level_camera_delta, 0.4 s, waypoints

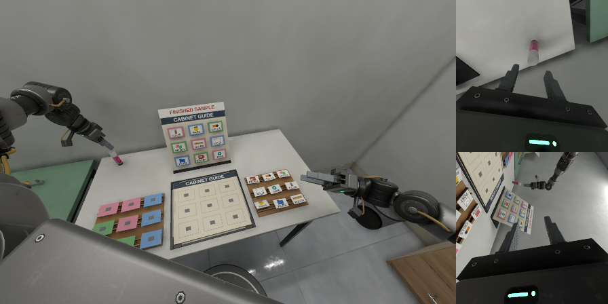R 267 433 292, -96 0 27, -11 -91 -40, 50. L -588 520 531, 9 98 19, -90 0 44, 52. Base. Head 16 47. Camera 655, 0 73 68, 100 0 0

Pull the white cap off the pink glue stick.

R500513500 L500513500 B500500500
